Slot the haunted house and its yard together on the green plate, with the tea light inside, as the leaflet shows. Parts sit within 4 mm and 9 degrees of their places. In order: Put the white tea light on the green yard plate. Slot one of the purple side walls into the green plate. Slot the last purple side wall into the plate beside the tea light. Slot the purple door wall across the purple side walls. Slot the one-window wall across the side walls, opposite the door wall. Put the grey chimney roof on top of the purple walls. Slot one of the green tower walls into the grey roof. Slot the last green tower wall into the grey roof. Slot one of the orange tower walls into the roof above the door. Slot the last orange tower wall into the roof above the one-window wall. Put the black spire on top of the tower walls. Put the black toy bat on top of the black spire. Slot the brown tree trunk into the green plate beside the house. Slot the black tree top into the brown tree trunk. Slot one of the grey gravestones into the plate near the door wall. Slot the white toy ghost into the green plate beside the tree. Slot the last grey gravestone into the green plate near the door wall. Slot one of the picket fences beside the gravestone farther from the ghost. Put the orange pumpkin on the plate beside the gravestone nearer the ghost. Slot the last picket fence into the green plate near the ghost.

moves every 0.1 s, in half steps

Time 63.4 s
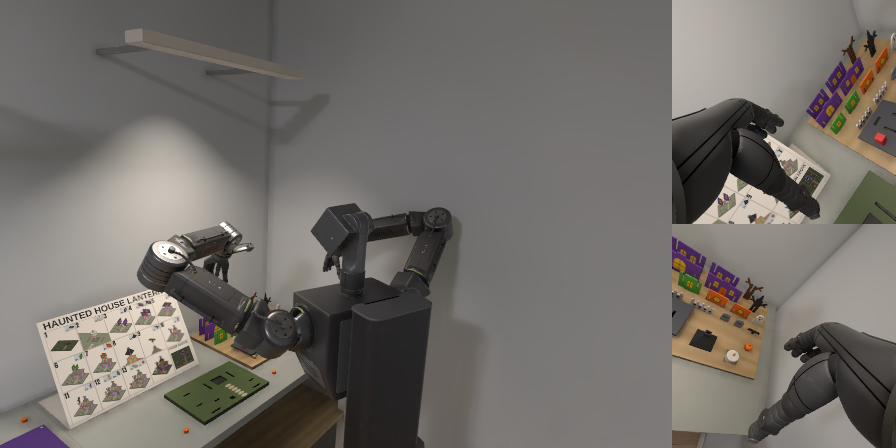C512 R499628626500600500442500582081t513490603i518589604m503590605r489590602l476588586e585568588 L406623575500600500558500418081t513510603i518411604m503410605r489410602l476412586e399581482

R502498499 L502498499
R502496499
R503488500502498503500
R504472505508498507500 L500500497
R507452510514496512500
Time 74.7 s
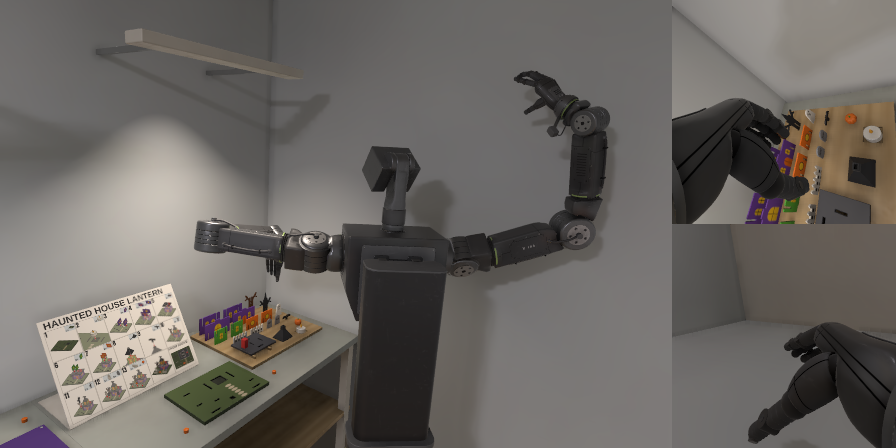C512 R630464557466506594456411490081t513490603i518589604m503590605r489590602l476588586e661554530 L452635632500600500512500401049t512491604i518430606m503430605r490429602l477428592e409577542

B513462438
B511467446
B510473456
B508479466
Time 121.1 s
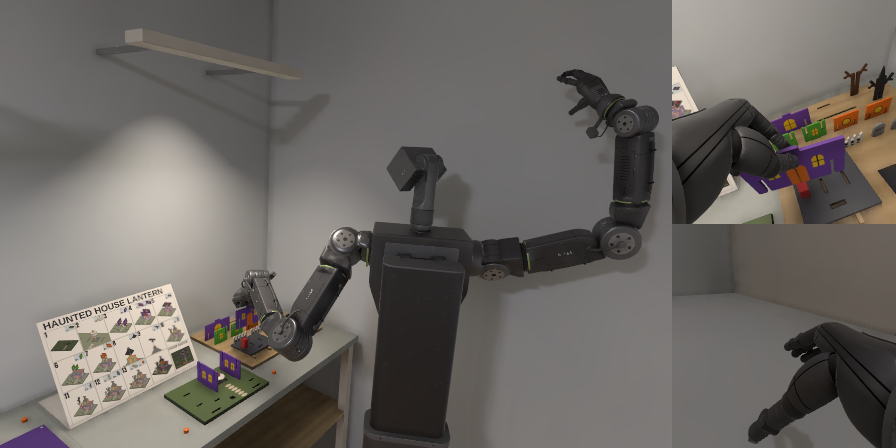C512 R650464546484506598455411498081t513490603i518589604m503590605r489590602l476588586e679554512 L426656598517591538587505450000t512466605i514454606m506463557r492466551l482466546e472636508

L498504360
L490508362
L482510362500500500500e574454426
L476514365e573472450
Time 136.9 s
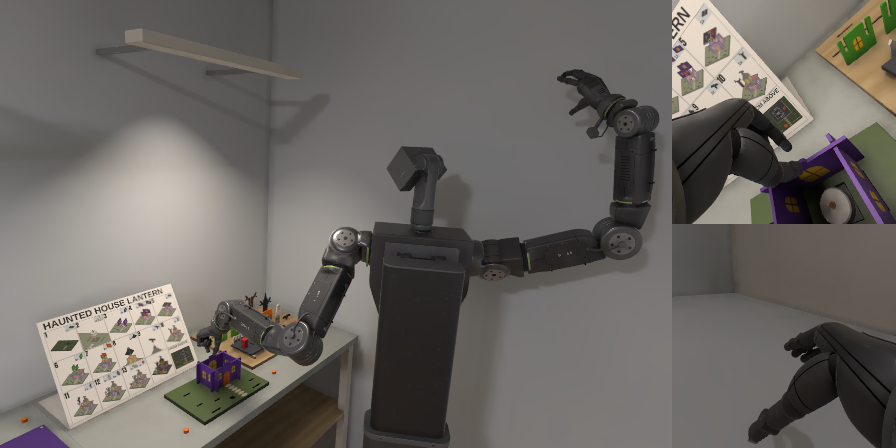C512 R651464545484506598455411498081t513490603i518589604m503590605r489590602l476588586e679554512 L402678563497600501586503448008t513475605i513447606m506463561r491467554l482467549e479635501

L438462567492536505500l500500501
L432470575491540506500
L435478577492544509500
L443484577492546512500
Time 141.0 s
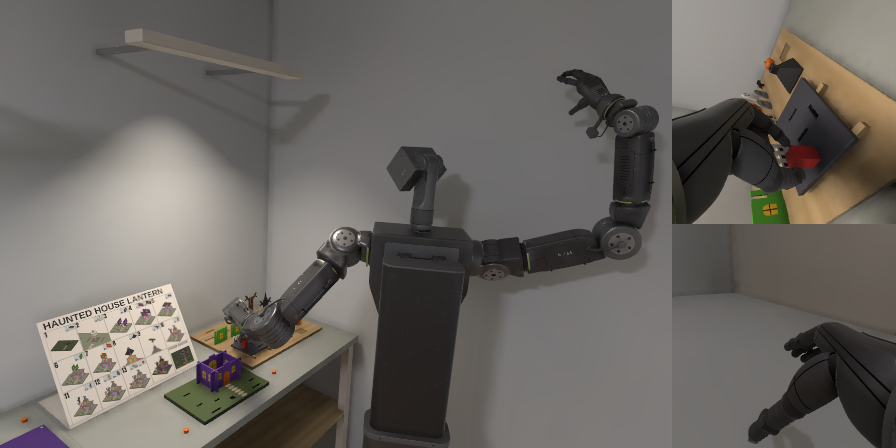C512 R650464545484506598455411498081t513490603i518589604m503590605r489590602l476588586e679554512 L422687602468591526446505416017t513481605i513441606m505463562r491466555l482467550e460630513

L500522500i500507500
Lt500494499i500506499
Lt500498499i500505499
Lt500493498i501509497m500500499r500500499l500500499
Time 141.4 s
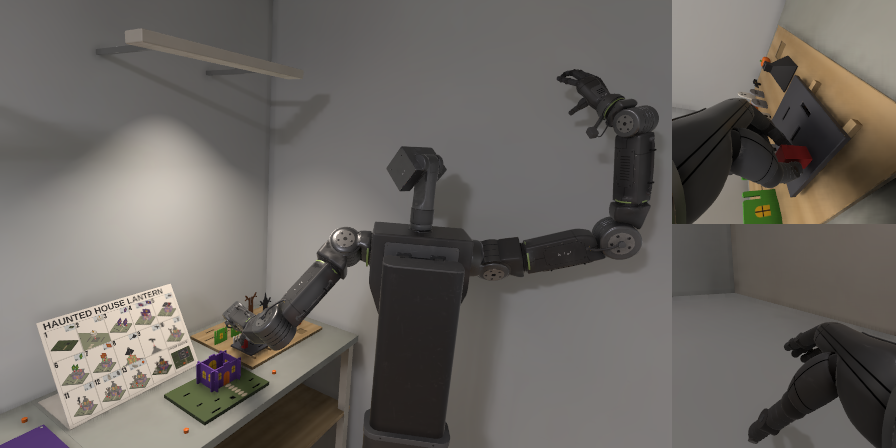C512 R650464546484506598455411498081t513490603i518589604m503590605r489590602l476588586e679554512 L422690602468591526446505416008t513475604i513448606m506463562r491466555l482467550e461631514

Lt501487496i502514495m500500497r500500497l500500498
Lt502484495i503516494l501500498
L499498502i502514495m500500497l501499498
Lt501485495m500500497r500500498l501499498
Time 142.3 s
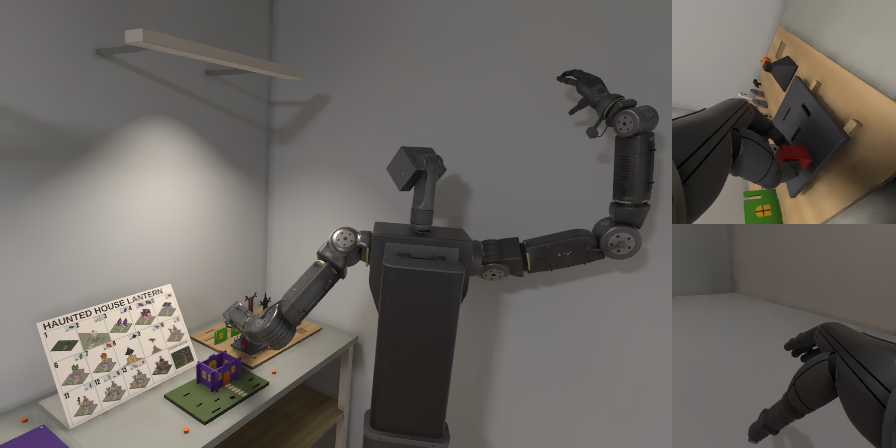C512 R650464546484506598455411498081t513490603i518589604m503590605r489590602l476588586e679554512 L422690602468591526446505416006t513474604i513449605m506463556r492466551l482466546e460631514

L500490500
L500470500m500500498r500499498l500499498
L498452499500492500500
L494442494500480500500e494472472
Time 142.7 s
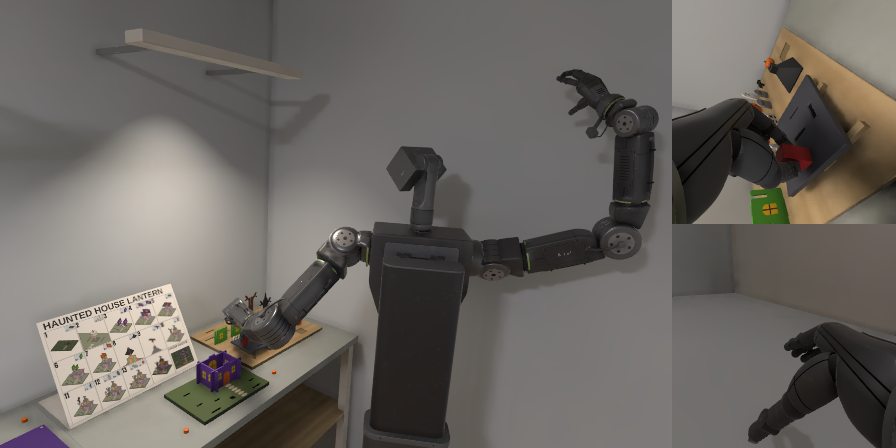C512 R650464546484506598455411498081t513490603i518589604m503590605r489590602l476588586e679554512 L422686602467591526447505416006t512474604i515448606m506463553r492466548l482465543e460630512

L490444489501466498500t503487496m500499499r500499499
L487452487501458498500
L488464485501454498500
L488472485502452501500
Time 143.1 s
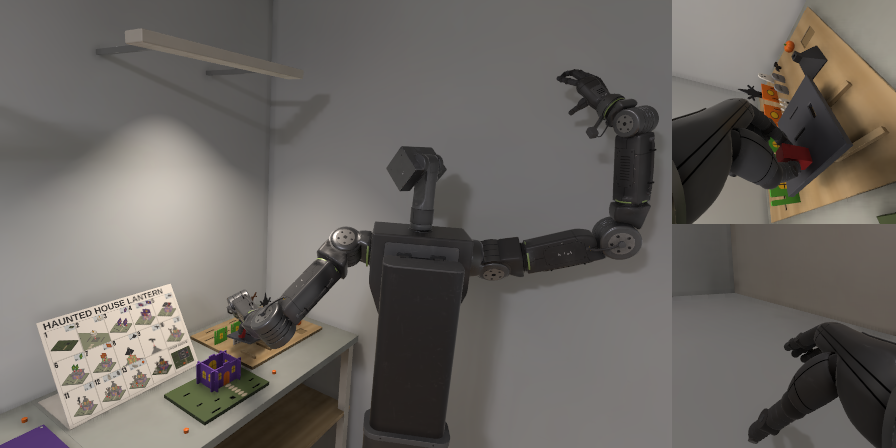C512 R650464545484506598455411498081t513490603i518589604m503590605r489590602l476588586e679554512 L420678599464591518466505406006t512474604i515448606m506462552r492465547l482465543e461627507

L490476486502452501500
L490478486502452501500t504486496r500499500
L490482486501450498500
L488484485501450498500
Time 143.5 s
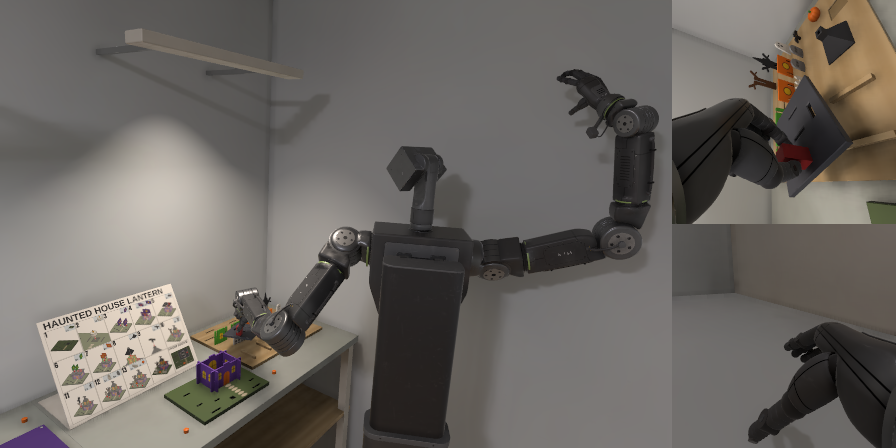C512 R650464545484506598455411498081t513490603i518589604m503590605r489590602l476588586e679554512 L418674597460591509490506401006t513474604i515448606m506462552r492464547l482465543e468632506

L488486485500450500500
L491488485500452500500
L491488485502452501500
L491488485502452501500
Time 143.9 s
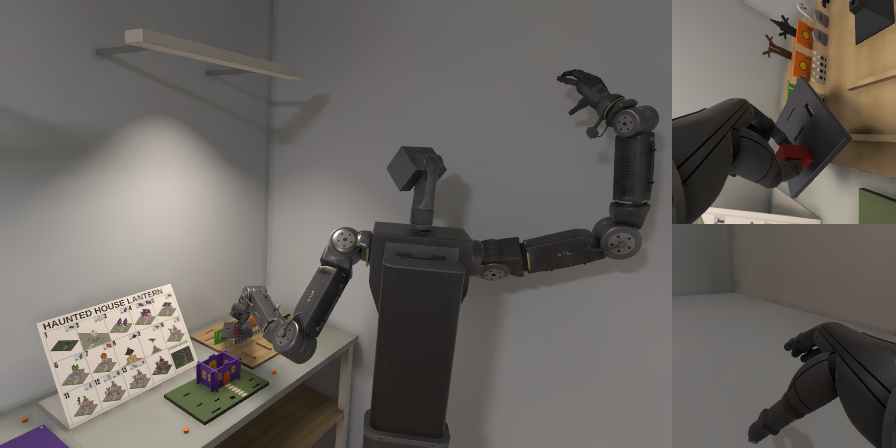C512 R650464546484506598455411498081t513490603i518589604m503590605r489590602l476588586e679554512 L416672593460591497522506403006t514474604i515448606m506462552r492464547l482465543e476639510

L491488485500452500500e529530526
L494490484500450500500e516522523
L494490484499450502500e503510514
L494490484499452502500e504514519
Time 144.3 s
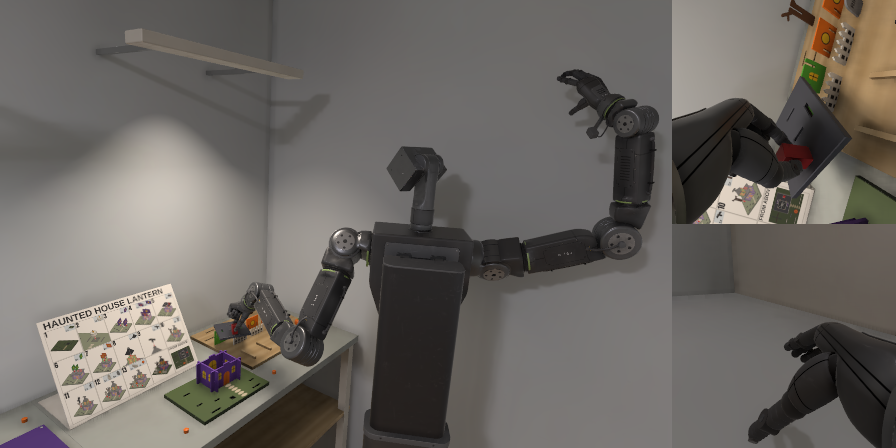C512 R651464546484506598455411498081t513490603i518589604m503590605r489590602l476588586e679554512 L415670590462591486548506413006t514474604i515448606m506462552r492464547l482465543e480644514

L491490485499452502500e508518529
L494492484500452500500e506518530
L494492484502452501500e507518533
L495494485502452501500e509520537
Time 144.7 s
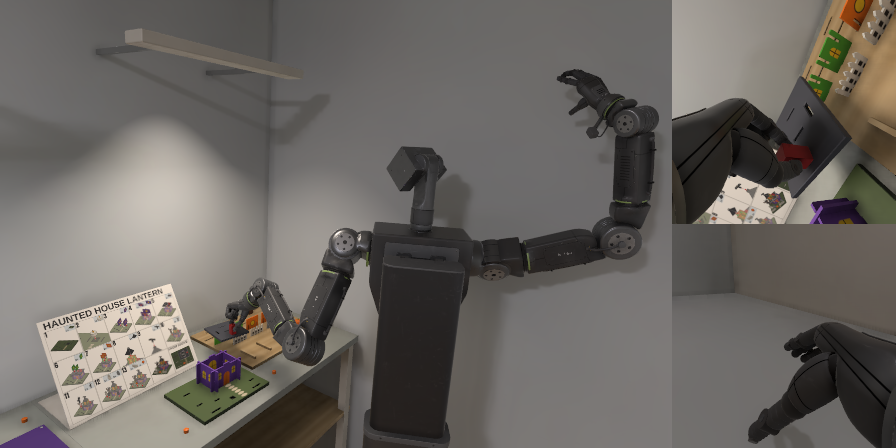C512 R650464546484506598455411498081t513490603i518589604m503590605r489590602l476588586e679554512 L414669587467591476571507429006t514474604i515448606m506462552r492464547l482465543e481647518

L493490486501452503500e553548584
L493492486499454502500e594566638
L497496486498456499500e608560664
L503500485498456499500e596538660
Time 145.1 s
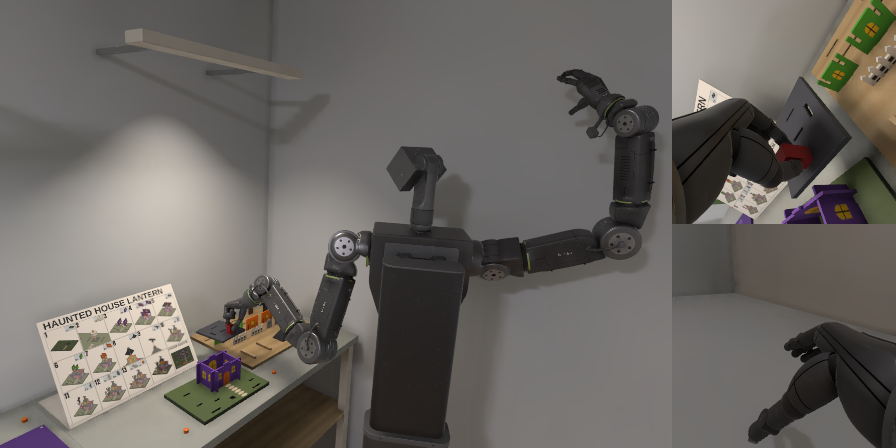C512 R650464545484506598455411498081t513490603i518589604m503590605r489590602l476588586e679554511 L413667584474591469587508451006t514474604i515448606m506462552r492464547l482465543e492655536

L503500485498456499500e574518643
L502498482497454501500e554504626
L499498480497452501500e538494611
L499498480497452501500e527486598
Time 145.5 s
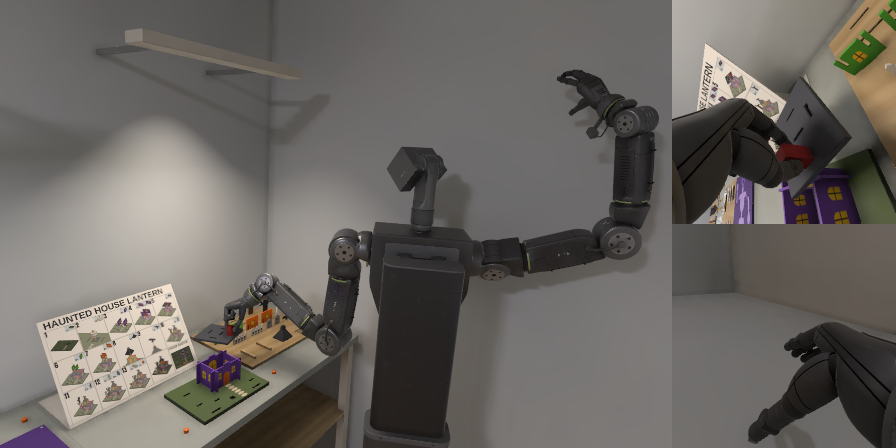C512 R651464546484506598455411498081t513490603i518589604m503590605r489590602l476588586e679554511 L413667581484592463597507476006t514474604i515448606m506462552r492464547l482465543e503657558

L499498480497452501500e518482590
L499498480499452502500e514478585
L499496480499452502500e510474588
L499498480499452502500e508466594
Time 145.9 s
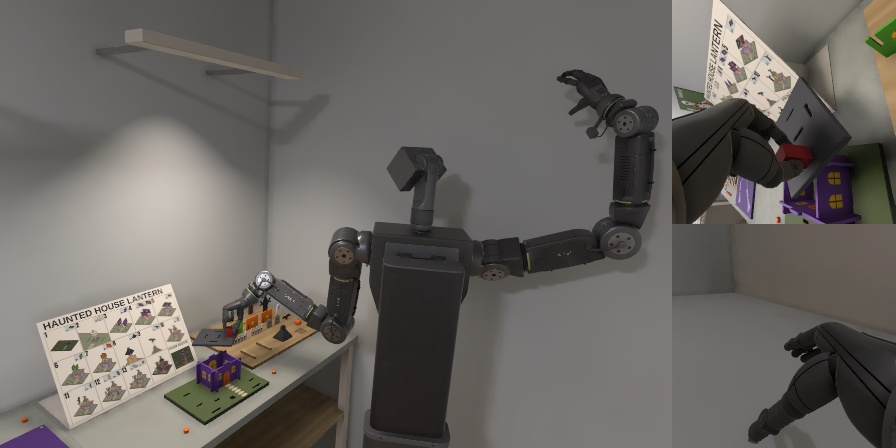C512 R651464546484506598455411498081t513490603i518589604m503590605r489590602l476588586e679554511 L414667577495591460600508504006t514474604i515448606m506462552r492464547l482465543e505654573

L500498481497452501500e504458596
L500500481497452501500e500452595
L500500481497452501500e493448591
L501500479499452502500e488446585
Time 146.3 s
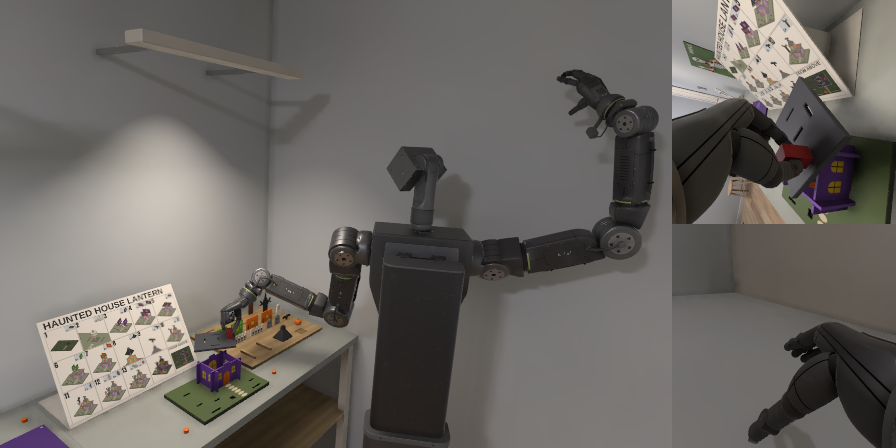C512 R651464546484506598455411498081t513490603i518589604m503590605r489590602l476588586e679554512 L414666574505591459595508529006t514474604i515448606m506462552r492464547l482465543e506647589

L503500478499452502500e482442579
L503502478500452500500e476440573
L503504478500452500500e471440567
L505504477498452499500e465440558
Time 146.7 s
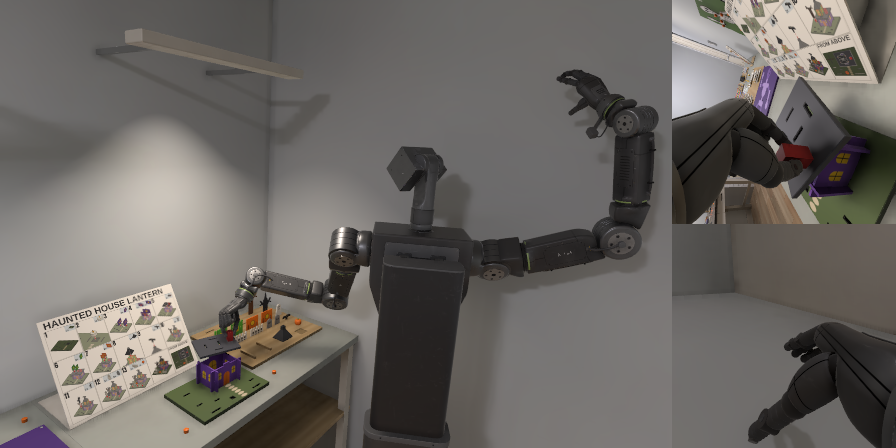C512 R651464546484506598455411498081t513490603i518589604m503590605r489590602l476588586e679554512 L415667571517591463582508557006t514474604i515448606m506462552r492464547l482465543e502637601

L505506477497454501500e462442551
L504508479497456501500e459446540
L506512480500460500500e462456530
L504518483500470500500e467470517
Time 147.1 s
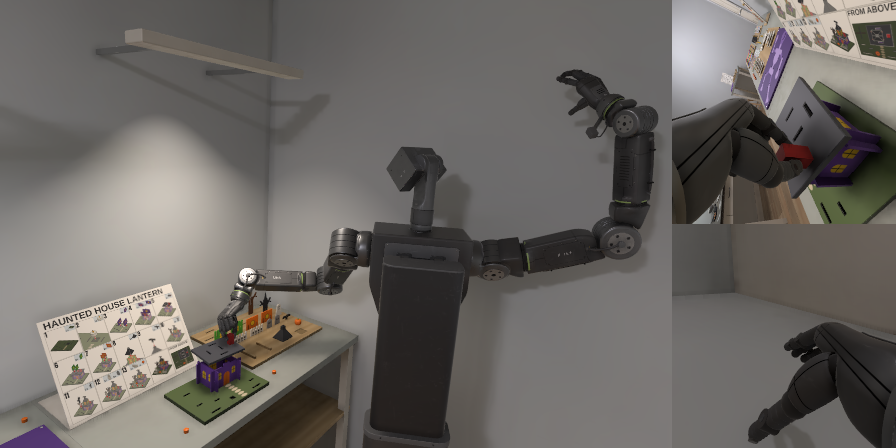C512 R650464546484506598455411498081t513490603i518589604m503590605r489590602l476588586e679554511 L417668567526591468564509577006t514474604i515448606m506462552r492464547l482465543e496628609

L503522488500478500500e477482509
Lt503487496i501516494e488490504
L499508497
hold
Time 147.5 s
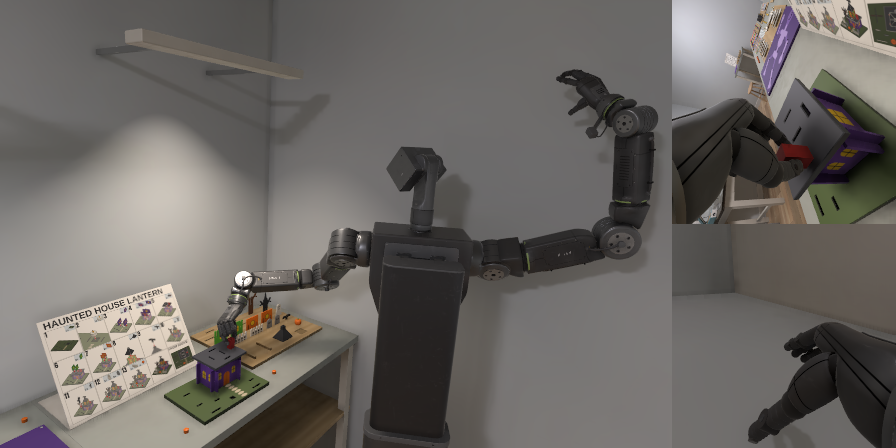C512 R650464546484506598455411498081t513490603i518589604m503590605r489590602l476588586e679554511 L417671566529591471556509582006t515474604i513449606m506462552r492464547l482465543e493625610

hold
hold
hold
Lt500486496
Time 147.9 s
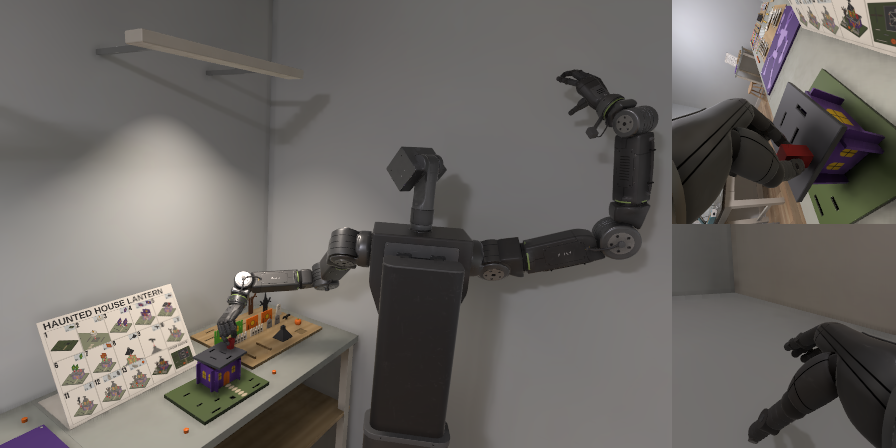C512 R651464546484506598455411498081t513490603i518589604m503590605r489590602l476588586e679554512 L417671566529591471556509582006t516474604i513449606m506462552r492464547l482465543e492625610

L499500497
hold
hold
L499500497500502500500t499487496
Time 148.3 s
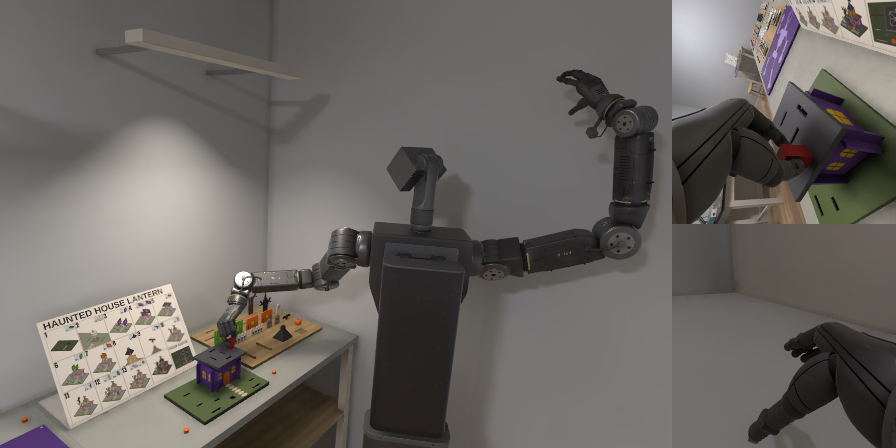C512 R650464546484506598455411498081t513490603i518589604m503590605r489590602l476588586e679554512 L417671566529591471556509582006t516474604i513449606m506462552r492464547l482465543e492626610

L499502497502512497500e502488508
L498504496503522492500e504478517
L498506496504522491500
L499510497503518492500
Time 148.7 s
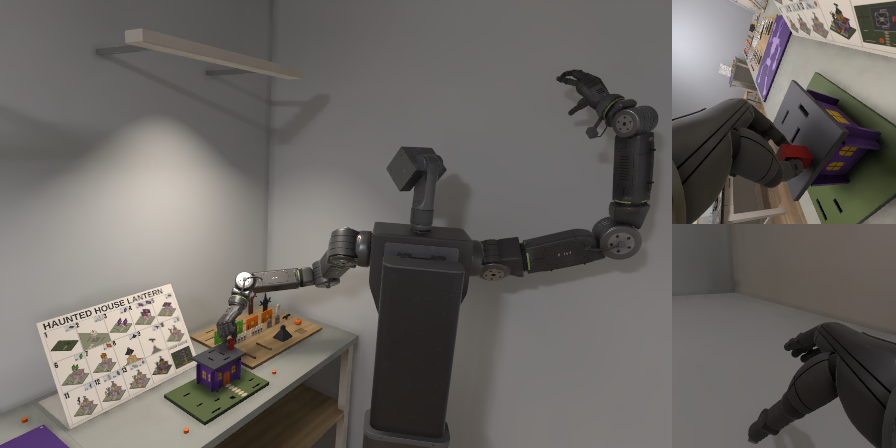C512 R650464546484506598455411498081t513490603i518589604m503590605r489590602l476588586e679554512 L417672565529591469564506577006t514474604i513449606m506462552r492464547l482465543e493623611

L499512497
L501514498501506498500
L499514497
L498514499
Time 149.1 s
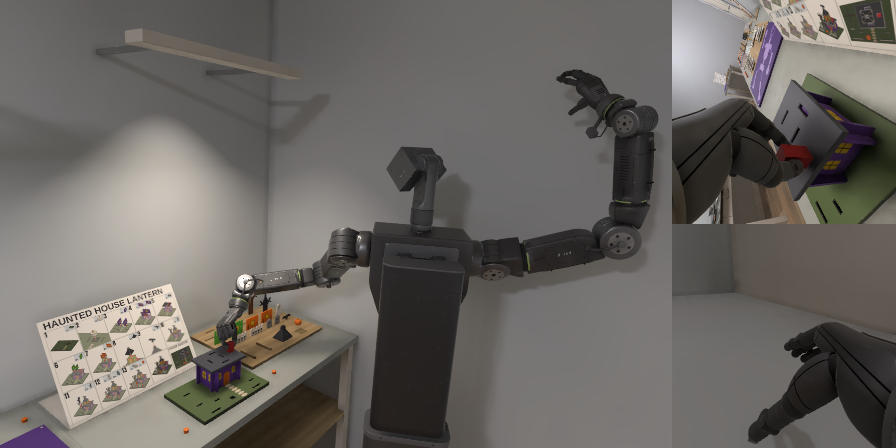C512 R650464546484506598455411498081t513490603i518589604m503590605r489590602l476588586e679554511 L417674565529590469567504574006t514474604i513449606m506462552r492464547l482465543e493623611

hold
hold
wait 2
Lt499493498i501508497
L501498498t499500500i500501500
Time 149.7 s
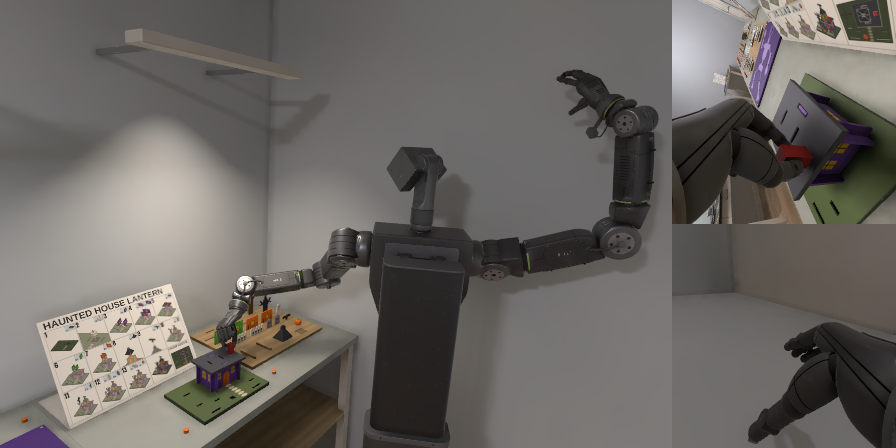C512 R651464546484506598455411498081t513490603i518589604m503590605r489590602l476588586e679554511 L417675565529590469567504574007t514474604i513448606m506462552r492464547l482465543e493624611

Lt500501500i500499500
Lt500501500i500498500
L498498499t500502500i500498500
Lt500503500i500498500
L498496499t500506500i500494500m500501504r500500501l500500502
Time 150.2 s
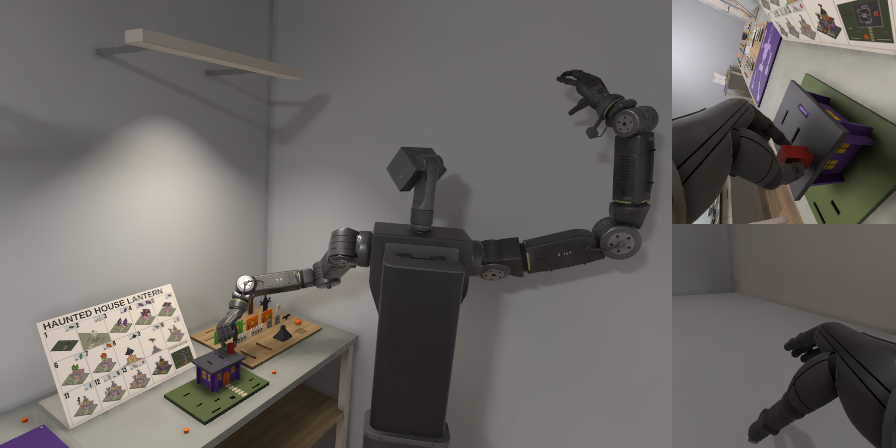C512 R651464546484506598455411498081t513490603i518589604m503590605r489590602l476588586e679554511 L417675565529590469567504574012t514478605i513445606m506462552r492464547l482465543e493624611

L498492499t499505500m500500504r500502505l500501503
L501476498t499502500m500500505r500501504l500502505
L498462499t499495500i500505500m499501507r500502507l501502506
L492458502501506506500t499494500
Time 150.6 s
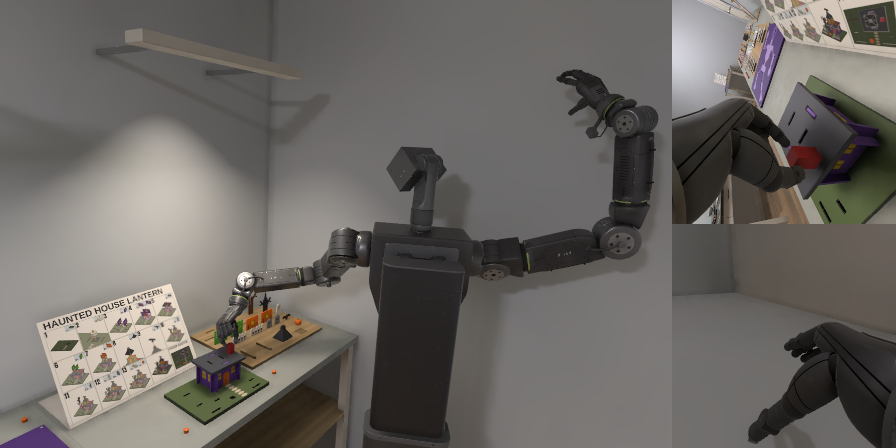C512 R650464546484506598455411498081t513490603i518589604m503590605r489590602l476588586e679554511 L417671565529590469568504574014t513479605i513443606m505463559r492466553l482467549e493623612

L484462506503512509500t499494500
L472470510506522516500t500495499i501506498
L463478517507530522500t500498500i500501500m500500501e517494506
L458486520507534526500
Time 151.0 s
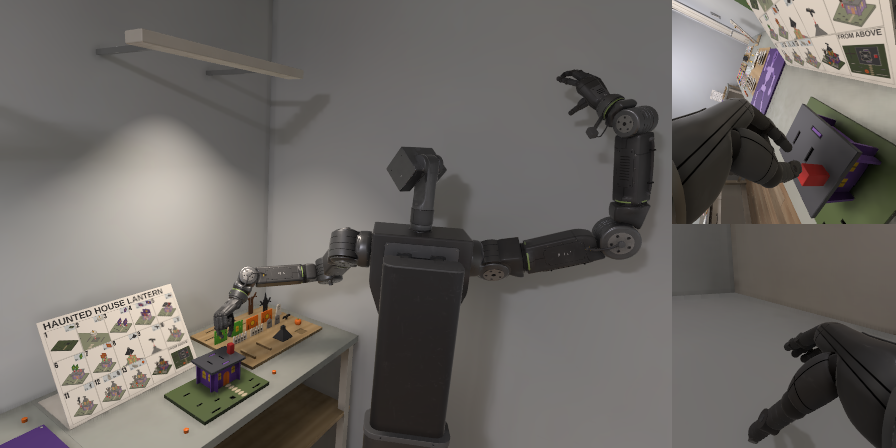C512 R651464546484506598455411498081t513490603i518589604m503590605r489590602l476588586e679554511 L412666568516594469576508564006t513474604i513448605m505464562r492466555l482467550e495621613

L456490524506538528500
L456494527506538528500
L456498527504540527500
L457500529503540525500
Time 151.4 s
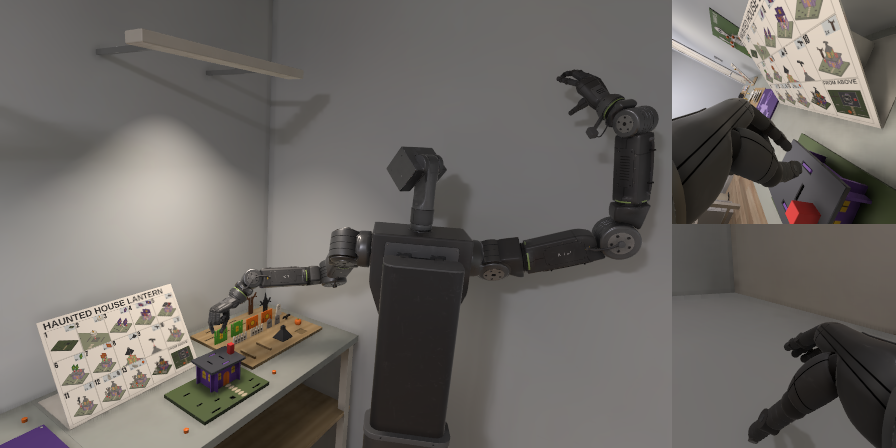C512 R651464546484506598455411498081t513490603i518589604m503590605r489590602l476588586e679554512 L405665572497595470585518549006t513474605i513447606m505464562r492466555l482467550e499623613

L459504533501542524500
L462506537499544523500
L464508541497544522500
L464510544497544519500
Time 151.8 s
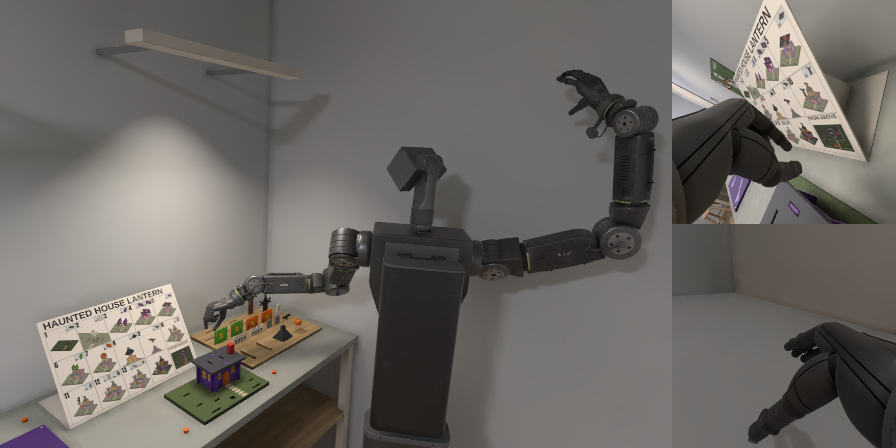C512 R651464546484506598455411498081t513490603i518589604m503590605r489590602l476588586e679554512 L397666579475593473592532524006t513474605i513447606m505464562r492466555l482467550e502629608

L467514550495546516500
L471516555493546510500
L476518559493548507500
L484522566492548502500
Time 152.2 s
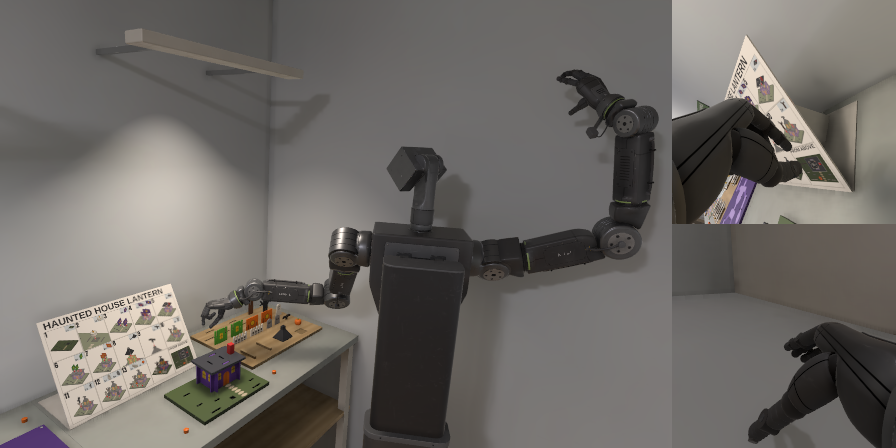C512 R651464546484506598455411498081t513490603i518589604m503590605r489590602l476588586e679554512 L392668587464590477593538501006t513474605i513447606m505464562r492466555l482467550e504638601

L489524569491548496500
L494526575488546490500
L500526577488544485500
L508530579488542478500
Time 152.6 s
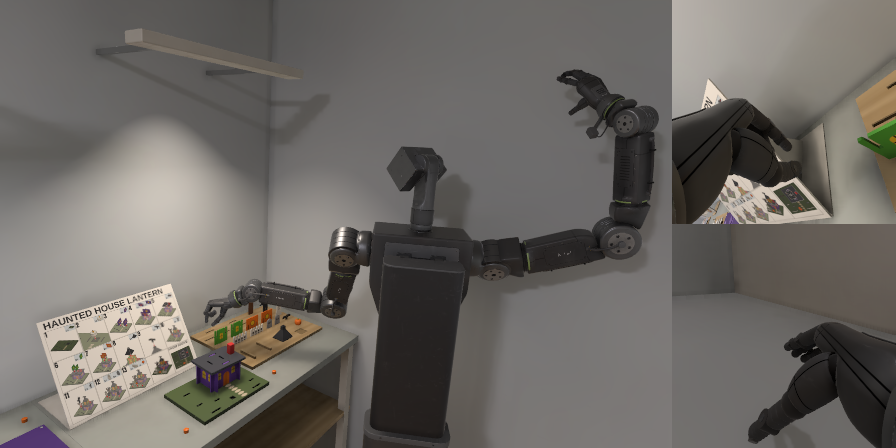C512 R651464546484506598455411498081t513490603i518589604m503590605r489590602l476588586e679554512 L391671599462590481591533474006t513474605i513447606m505464562r492466555l482467550e502643594

L514532578489540474500
L518536576490536472500
L519538570491530470500
L516538556493522474500
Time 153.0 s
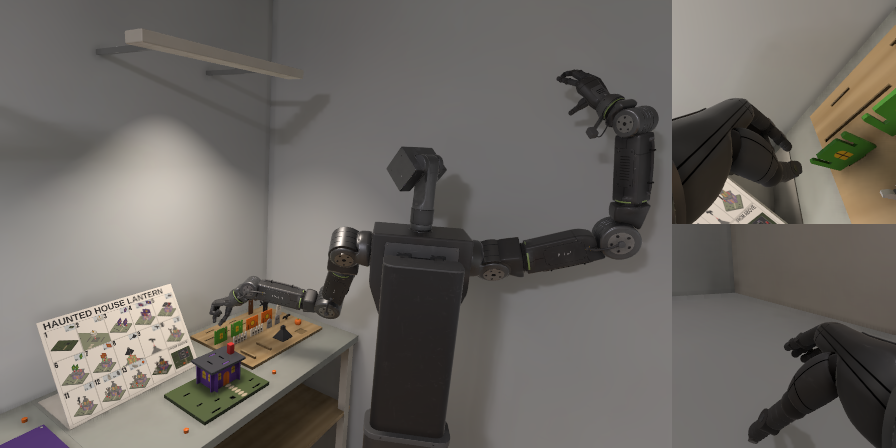C512 R651464546484506598455411498081t513490603i518589604m503590605r489590602l476588586e679554512 L394677612472594482587517454006t513474605i513447606m505464562r492466555l482467550e498643593

L513536539496516481500
L507526522498510489500
hold
hold
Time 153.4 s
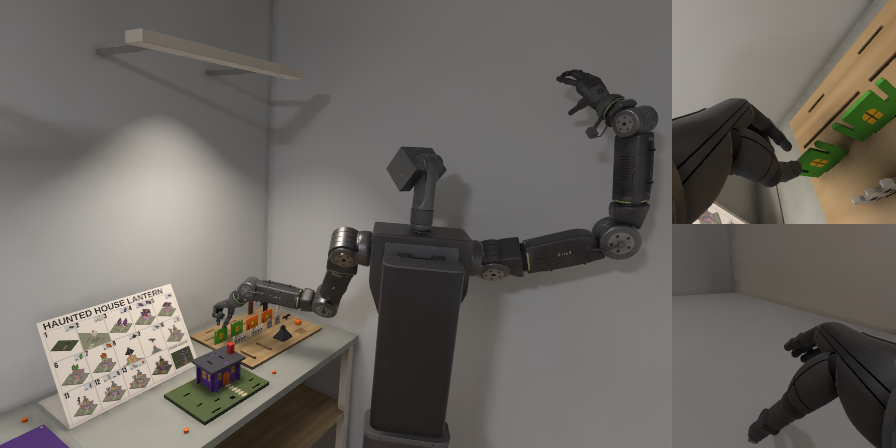C512 R650464546484506598455411498081t513490603i518589604m503590605r489590602l476588586e679554512 L395682618478596481585509447006t513474605i513447606m505464562r492466555l482467550e495642593

hold
hold
L498506499
L498514499
L498526499501500498500
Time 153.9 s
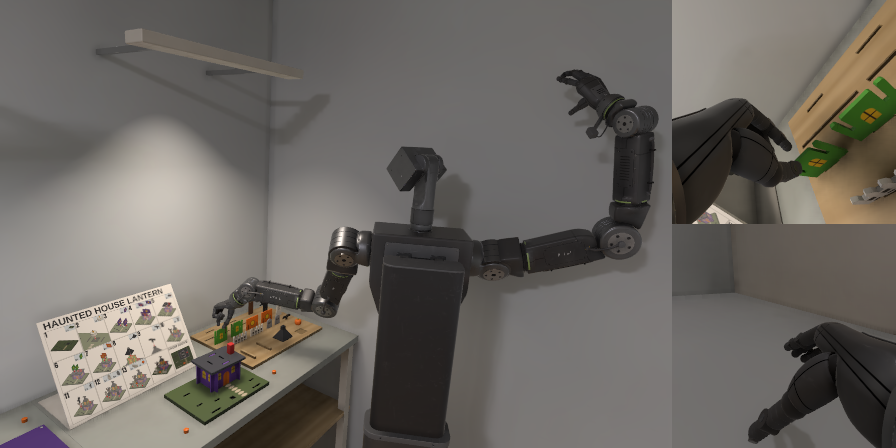C512 R651464546484506598455411498081t513490603i518589604m503590605r489590602l476588586e679554512 L395683618479596481585509447006t513474605i513447606m505464562r492466555l482467550e495643593

L498530499t500497500i500505500
L498528499t500495500i501507500
L500520500t500495500i501507500
L500512500t500495500i501508499
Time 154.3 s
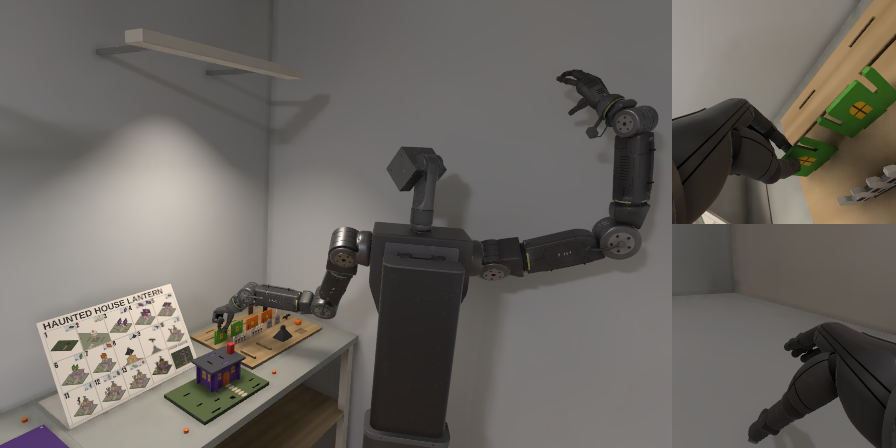C512 R650464546484506598455411498081t513490603i518589604m503590605r489590602l476588586e679554512 L395688618479596482585508447000t513470605i514452606m505464562r492466555l482467550e494643592

Lt500495500
Lt500495500
Lt501495498i501505498m500500499l500500499
L499500497t501494497i501508497m500500497r500500498l500500498
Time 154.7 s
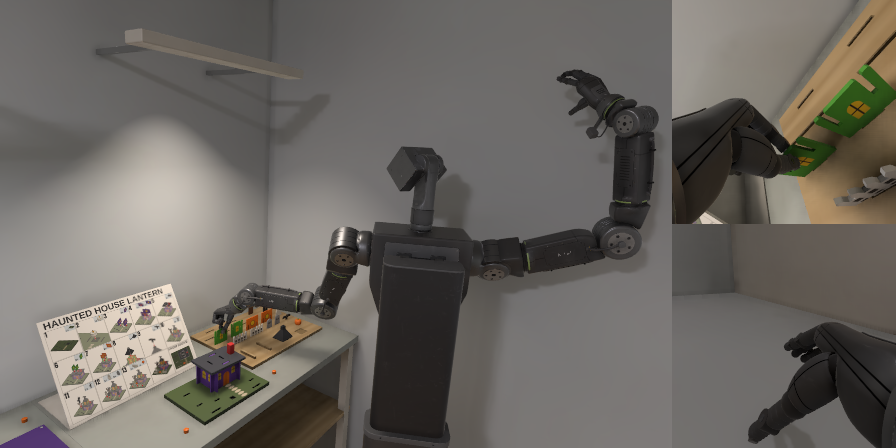C512 R651464546484506598455411498081t513490603i518589604m503590605r489590602l476588586e679554512 L396688618479596482585508447000t513468605i514455606m505464562r492466555l482467550e494643592

L499494497
L499476497t500492497i501509497m500500497r500500497l501500498
L498456496501496503500m500500497l501500498
L494438484503490514500
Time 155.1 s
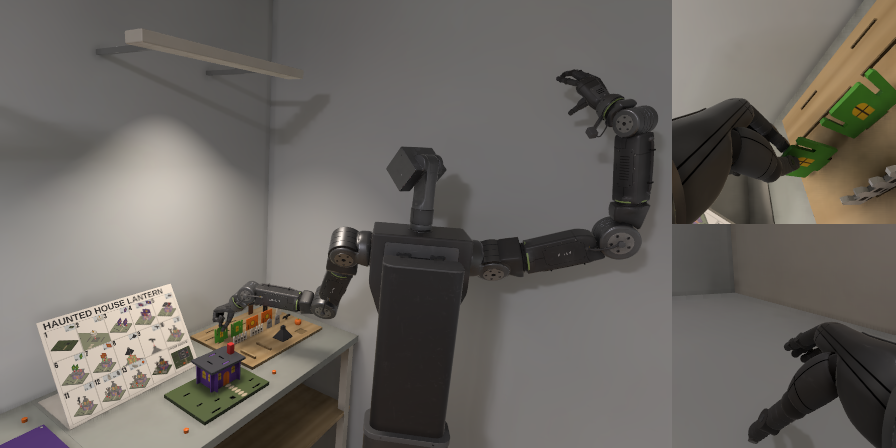C512 R650464546484506598455411498081t513490603i518589604m503590605r489590602l476588586e679554512 L395685618479596482585509448000t512469604i514456606m505464559r492466553l483467548e495643592

L490432472504482524500t501492498m500500498r500500498l500500498
L487436461506476530500e537500510
L487446454509472534500e538500508
L488460449510470535500e539498506
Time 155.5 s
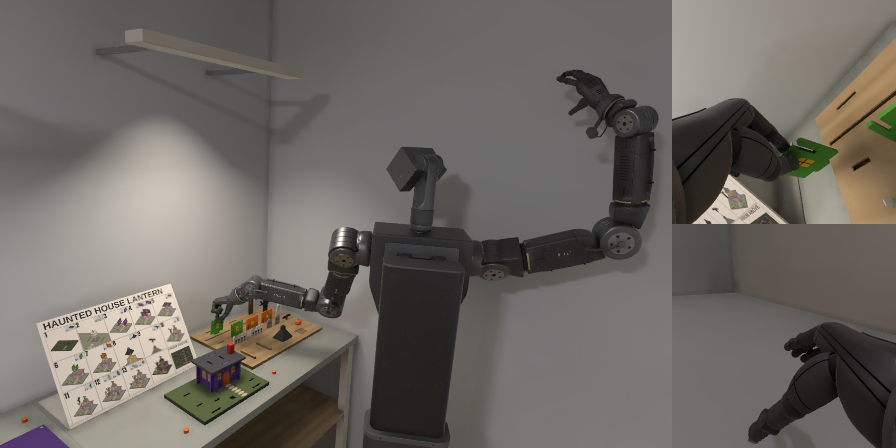C512 R651464546484506598455411498081t513490603i518589604m503590605r489590602l476588586e679554511 L394676613469593482588521457000t512469605i514456606m505464557r492467551l482467546e500643594

L489468447510470535500m500499499r500499499l500499499e536496507
L490474446511468534500
L490476446515468531500
L492478442516466530500
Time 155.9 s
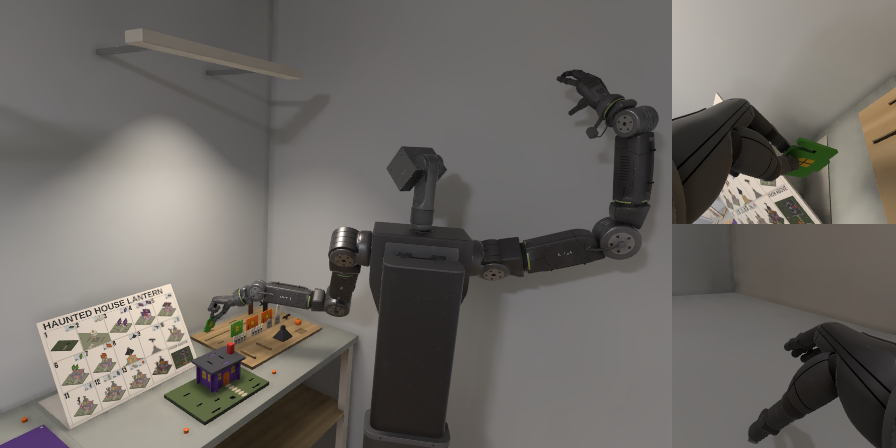C512 R651464546484506598455411498081t513490603i518589604m503590605r489590602l476588586e679554512 L391669603453586481587543478000t512468605i514456606m505463556r492466550l482466545e505642595

L493480441519464526500
L497482438521462523500
L501484436523462520500
L505486434523460515500
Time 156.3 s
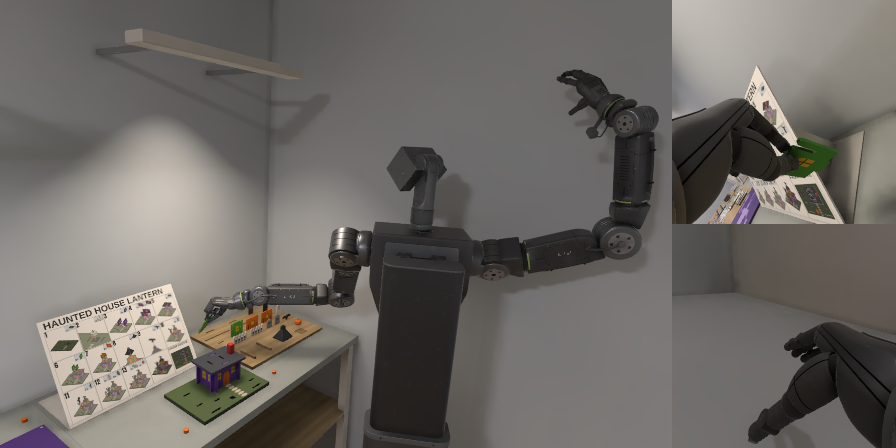C512 R651464546484506598455411498081t513490603i518589604m503590605r489590602l476588586e679554512 L390666593445581480582557502000t512468605i514456606m505463556r492466550l482466545e507636603

L508486433523460508500
L512488434523458501500
L516490434525458495500
L521492435524458489500
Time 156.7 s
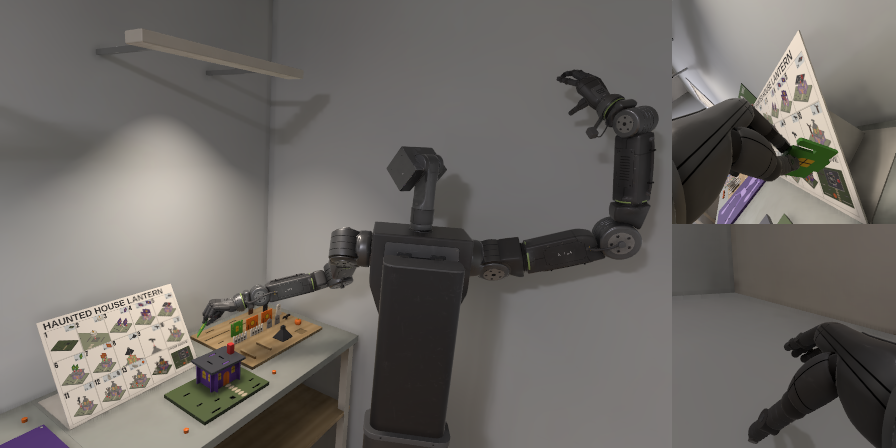C512 R651464546484506598455411498081t513490603i518589604m503590605r489590602l476588586e679554512 L392664582447582479577557529000t512468605i514456606m505463556r492466550l482466545e503622614

L524492437521460483500
L526492438519460479500
L528494442516460475500
L530496446514462471500
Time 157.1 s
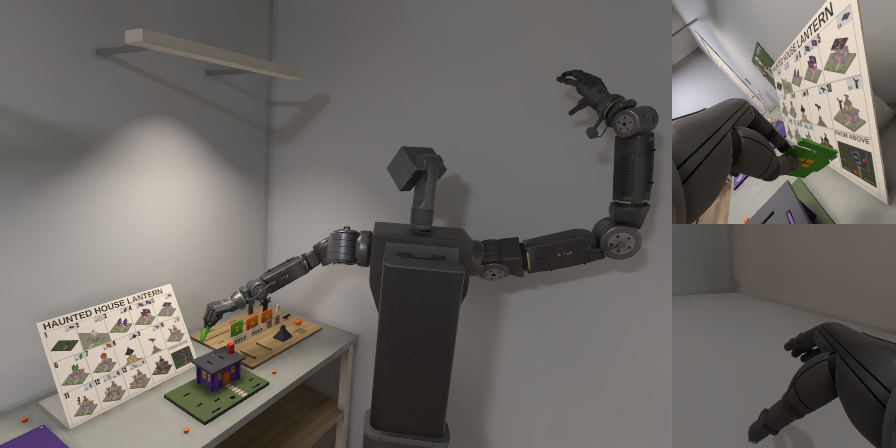C512 R651464546484506598455411498081t513490603i518589604m503590605r489590602l476588586e679554512 L397662572460589478572545552000t512468605i514456606m505463556r492466550l482466545e491601621

L532500451512464467500t502491498i501507498r499499499
L534504455510466463500
L536504456508466462500
L537506457503468462500
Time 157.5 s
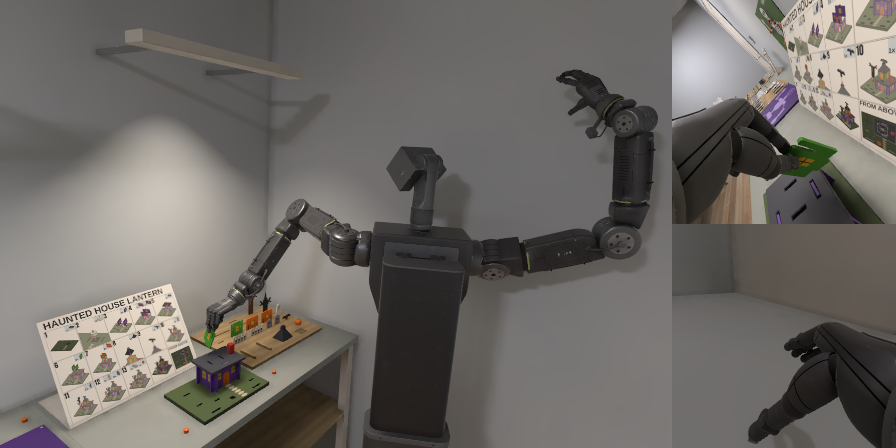C512 R650464546484506598455411498081t513490603i518589604m503590605r489590602l476588586e679554512 L402662565482596477567529569000t513468605i514456606m505463556r491465549l482466545e466569613

L537506462502470461500
L535506468501472462500
L532508473498474466500
L526512479499480473500
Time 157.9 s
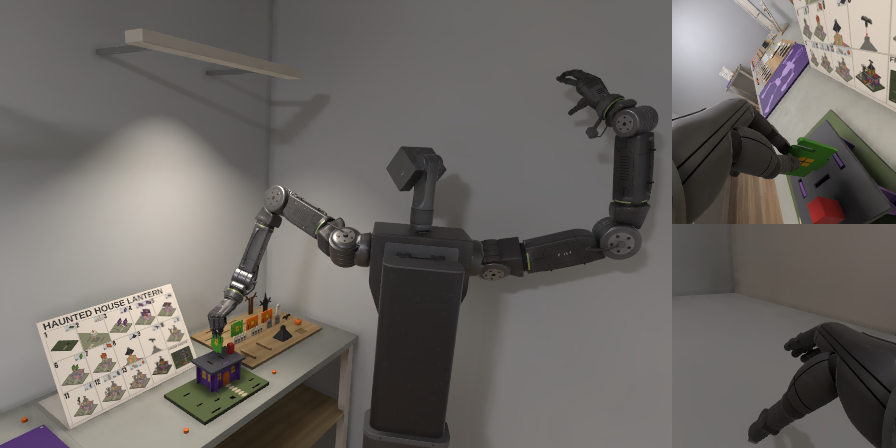C512 R650464546484506598455411498081t513490603i518589604m503590605r489590602l476588586e679554512 L409663559507597477559515580000t513468605i514456606m505463556r491465549l482466545e451557596

L519516486499488480500
L510512492499494487500
L505506496
hold
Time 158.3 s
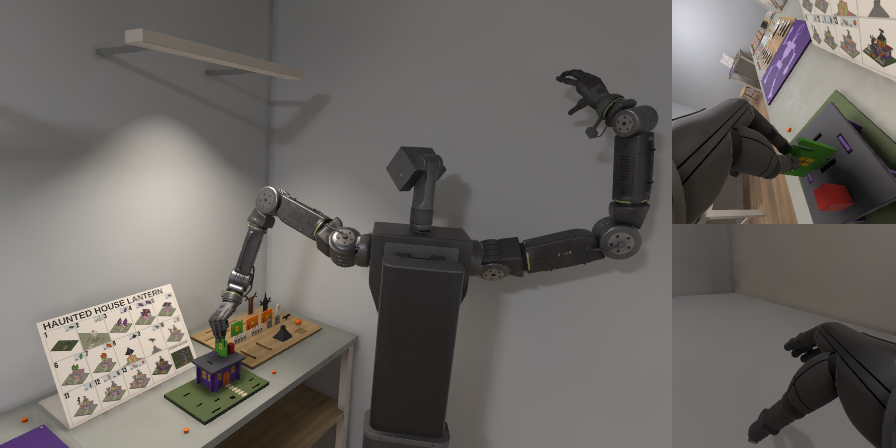C512 R650464546484506598455411498081t513490603i518589604m503590605r489590602l476588586e679554512 L412665557517596477556510583000t513468605i514456606m505463556r491465549l482466545e447557590

hold
hold
L498500499503498502500
L498502499506496502500
L498504499
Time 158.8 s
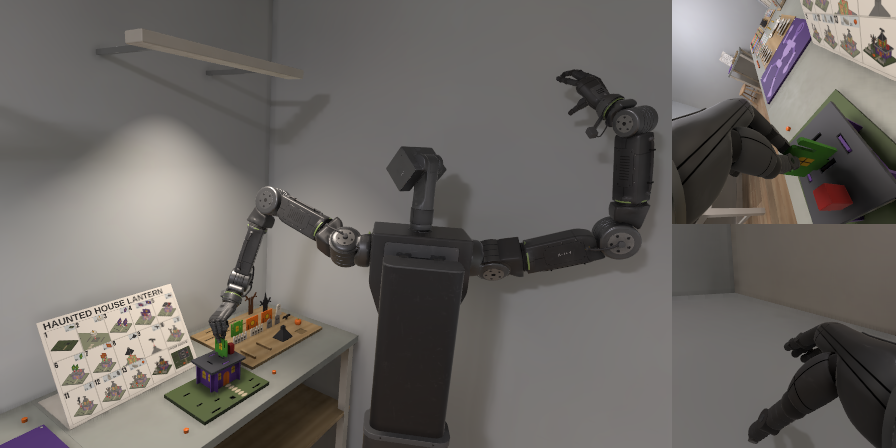C512 R650464546484506598455411498081t513490603i518589604m503590605r489590602l476588586e679554512 L412666557517596478555509583000t513468605i514456606m505463556r491465549l482466545e447557590

L500508500504498501500
L500510500
L500512500
L501514498
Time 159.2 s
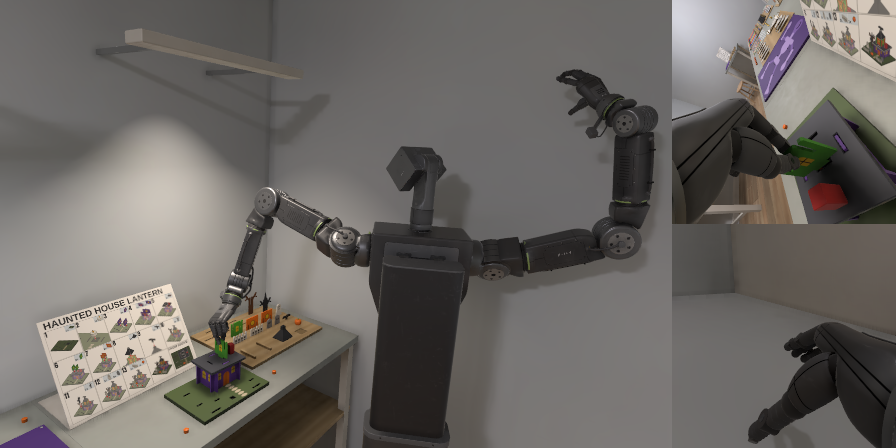C512 R650464546484506598455411498081t513490603i518589604m503590605r489590602l476588586e679554512 L412667558517597480554508584000t513468605i514456606m505463556r491465549l482466545e446558589

L501514498
hold
hold
hold
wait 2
